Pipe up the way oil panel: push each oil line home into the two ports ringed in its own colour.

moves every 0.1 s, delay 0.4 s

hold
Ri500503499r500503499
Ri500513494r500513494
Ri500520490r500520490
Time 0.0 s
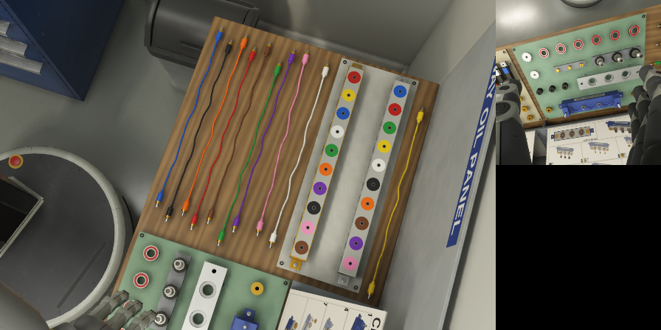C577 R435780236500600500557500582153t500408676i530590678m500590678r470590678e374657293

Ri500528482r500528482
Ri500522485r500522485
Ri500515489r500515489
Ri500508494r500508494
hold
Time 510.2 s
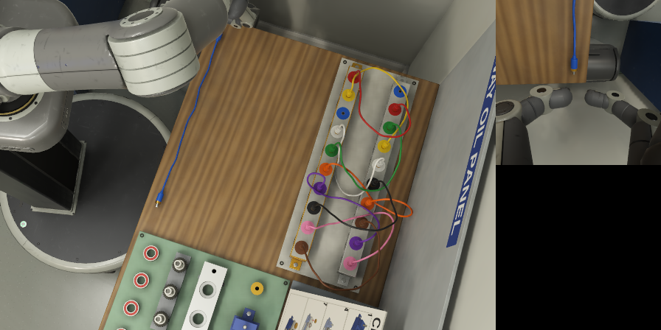C577 R482829416492599512406488533015t500480658i530624657m500518660r470625657e466695337

R497519491
R495528488
R494532486e510517498
R494531487
R496527490500500500500
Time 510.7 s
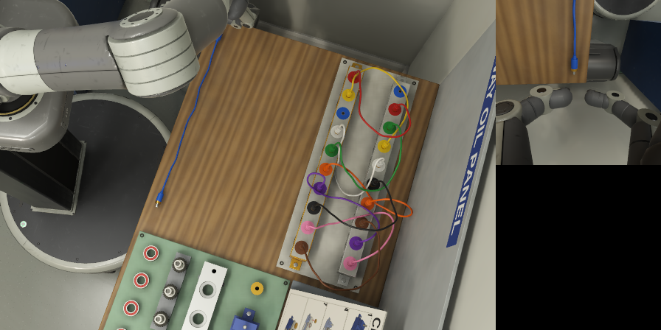C577 R482833414492599512406488532015t500480658i530624657m500518660r470625657e467697337

R498520495
R499514499
R499507500
hold
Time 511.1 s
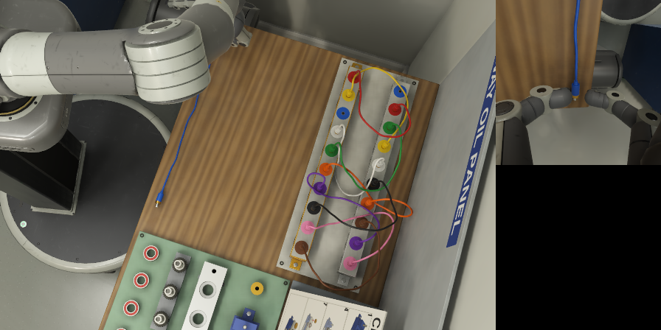C577 R480845409492599512406488532015t500480658i530624657m500518660r470625657e472704336

Rt500503501m500495500
hold
R499502500500500501500t500503501
Rt500503501m500495500
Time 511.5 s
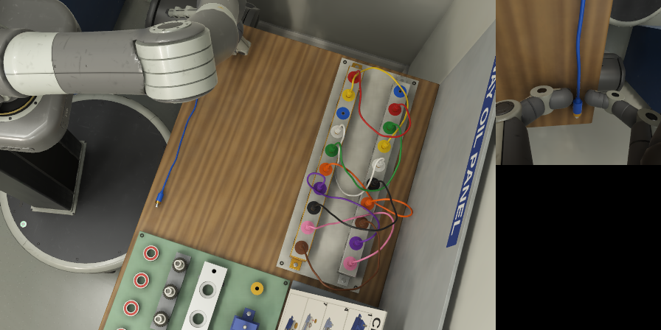C577 R480850409492599512406488532015t500481657i530624657m500518660r470625657e473705338

Rm500495500
Rt500503501m500495500
Rt500503501m500495500
Rt500503501m500495500
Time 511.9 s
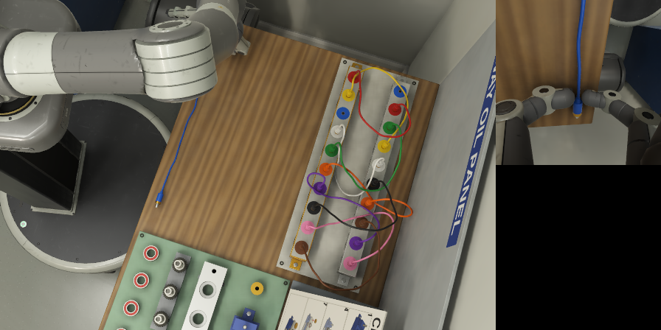C577 R480850408492599512406488532007t500484657i530624657m500514660r470625657e473706338

R499500500t500500499m500497499
R499499500t500502499i500496504m500494497r500497502
R500497500i500494505r500496503
R500492500t500503499i500493506r500495504
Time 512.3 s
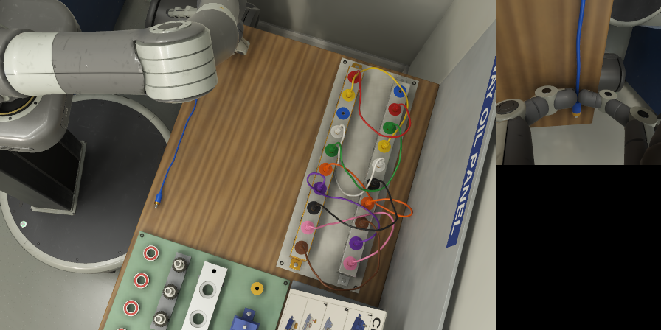C577 R480850409492599512406488532000t500487657i530624657m500509661r470625657e473706338

R500486500i500494505r500492506
R500480500i500492506r500492506
R509476497497498499500r500492506
R523475493493494499500r500493505e495492498
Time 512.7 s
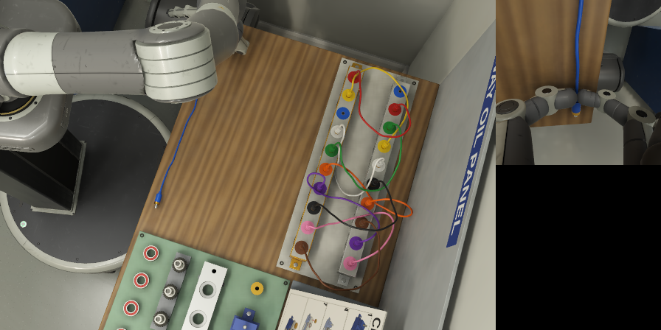C577 R480848409491599512406488532000t500486658i530619662m500508661r470621660e472705337

R535476490491491499500i500496502r500493505
R541480488489489498500r500496502
R543483487487488497500r500499500
R543484487487488497500i500501499r500502498
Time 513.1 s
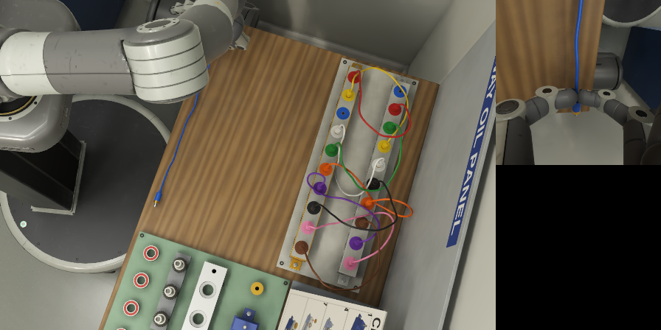C577 R484838407492599507405491529000t500486658i530612667m500508661r470612667e469699336

R544484487487489497500i500503499r500504498e505504517
R545483486487489497500i500503498r500504498
R544484486487488497500i500502498
R543484487487488497500i500501499r500502499
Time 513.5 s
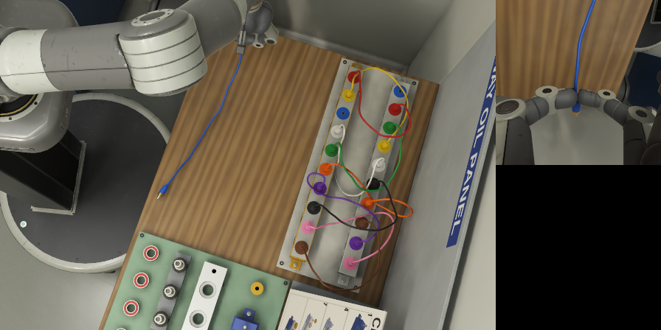C577 R503830401496599489401497512000t500486658i530609668m500508661r470608669e469698341

R544484487487488497500e506509519
R544484486487488496500e506510517
R542485486488489496500e505509516
R540485488488490496500e504509515
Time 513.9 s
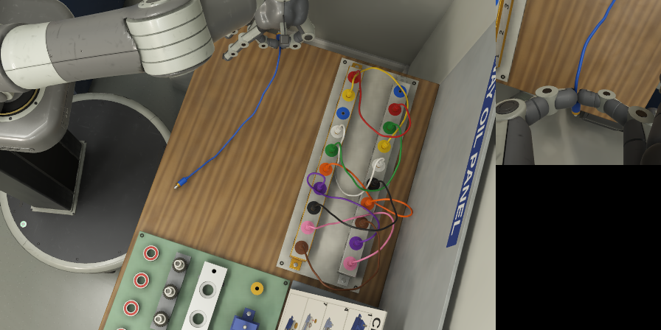C577 R522822394503595470400501495000t500486658i530612666m500508661r470613666e472701349

R533488490490491497500
R523492492493493498500
R514495495496496498500i500501500
hold
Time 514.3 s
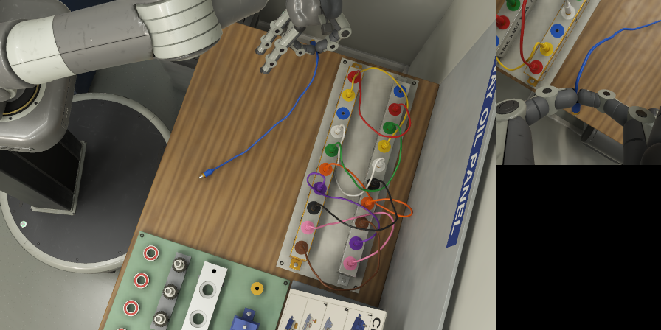C577 R541815387513588454403502477000t500486658i530613666m500508661r470614666e474705355

Ri500499500
R500500500i500501499r500498501
Ri500501499r500497502
Ri500495503r500496502
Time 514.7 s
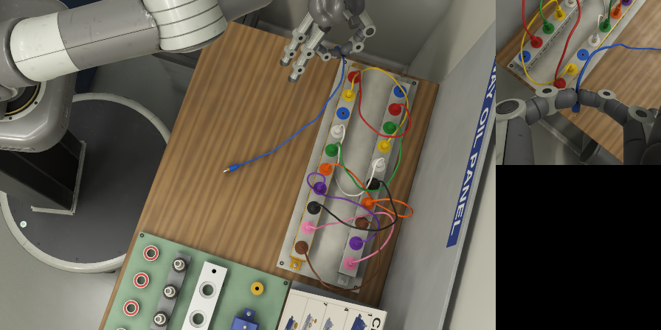C577 R548812385517585450404502471000t500486658i530615665m500508661r470614666e475707358

Ri500495504r500495503
Ri500495504
Ri500496502r500497502
Ri500501499
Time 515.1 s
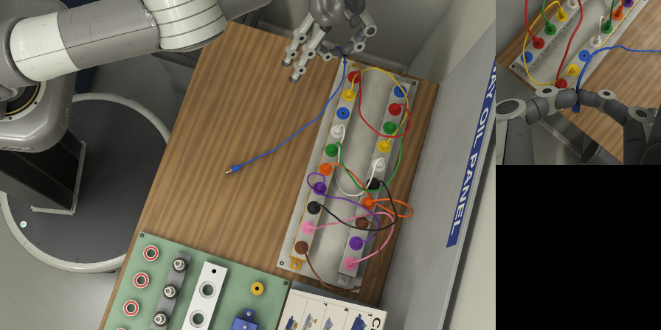C577 R548813385518584449404503471000t500486658i530615665m500508661r470612667e475707358

Rr500498501
Ri500499500
hold
hold
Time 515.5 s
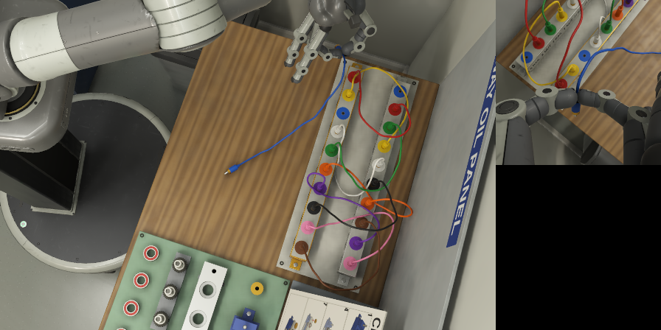C577 R548813385518584449404503471000t500486658i530608670m500508661r470607670e475707358

Ri500498501
hold
hold
hold
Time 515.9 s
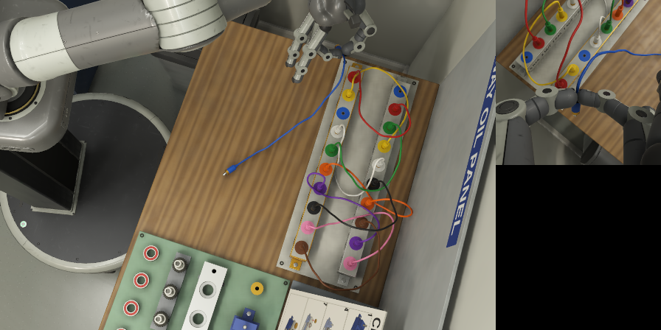C577 R548813385518584450404503471000t500486658i530607670m500508661r470605671e475707358

hold
hold
hold
hold
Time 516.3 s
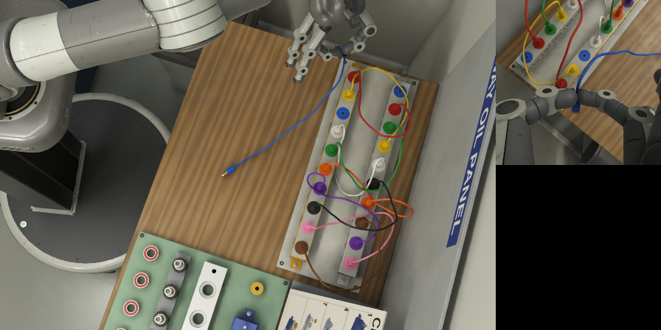C577 R548813385518584450404503471000t500486658i530606670m500508661r470605671e475707358

hold
hold
hold
hold
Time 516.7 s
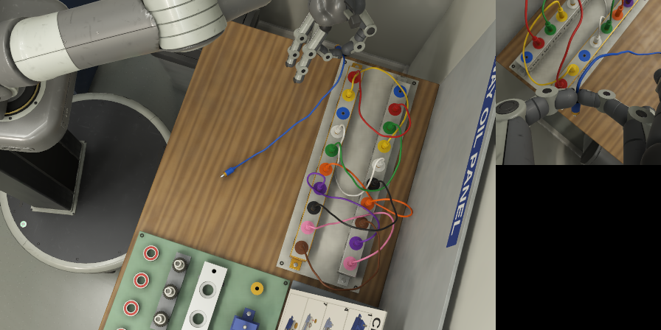C577 R548813385518584450404503471000t500486658i530606670m500508661r470605671e475707358

hold
hold
hold
hold
hold
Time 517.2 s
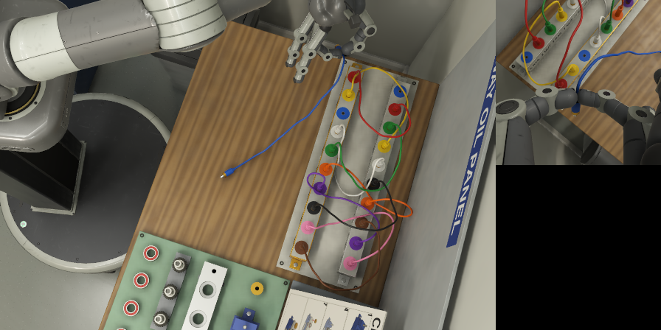C577 R548813385518584449404503471000t500486658i530606670m500508661r470605671e475707358

hold
hold
hold
hold
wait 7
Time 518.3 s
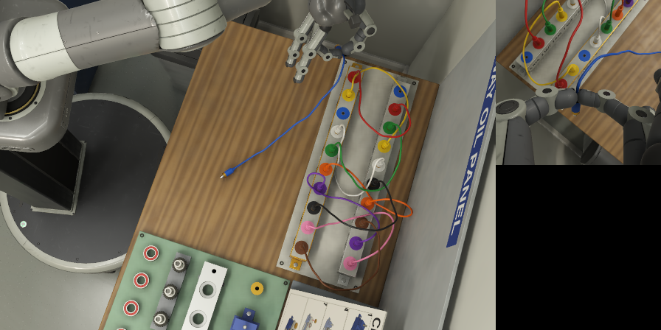C577 R548813385518584450404503471000t500486658i530606670m500508661r470605671e475707358

hold
hold
hold
hold
